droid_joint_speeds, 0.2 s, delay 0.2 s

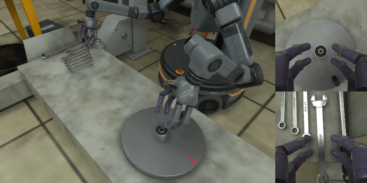R joints 44 5 -23 68 29 -89 64, 815 -115 26, 24 25 -94, 73 -68 1, 49, tips 22 -34 176, 22 34 176, -22 35 176, -22 -32 175. L joints -31 25 65 132 55 -103 83, 314 670 148, 40 11 -91, 26 -96 0, 55, tips 22 37 176, 22 -37 176, -22 -37 176, -22 37 176. Torso joints 84. Camera 397 1176 726, 3 -74 -67, -100 -4 0

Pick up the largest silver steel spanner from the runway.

[0.04, 0.01, -0.02, 0.02, -0.01, -0.17, 0.03, 0.67, 0.000, 0.000, 0.000, 0.000, 0.000, 0.000, 0.000, 0.000, 0.000, 0.000, -0.003, 0.005, 0.00, 0.00, 0.00, 0.00, 0.00, 0.00, 0.00, 0.64, 0.000, 0.000, 0.000, 0.000, 0.000, 0.000, 0.000, 0.000, 0.000, 0.000, 0.000, 0.000, 0.000]
